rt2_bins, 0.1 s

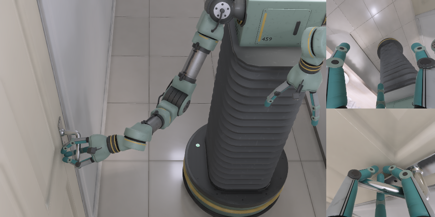R 473 -734 966, 6 -96 -28, -98 -12 18, 11, tips 0 -14 147, 11 8 147, -11 6 146. L 452 -29 1208, 0 0 -100, 0 -100 0, 142, tips 0 82 147, 71 -41 147, -71 -41 147. Camera 1313 -465 2186, -65 3 -76, 2 100 3

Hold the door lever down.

0 128 130 128 128 128 128 235 128 128 128 128 127 128 128 128 128 128 128 128 128 128 128 0 128 128 128 128 128 128 128 128 128
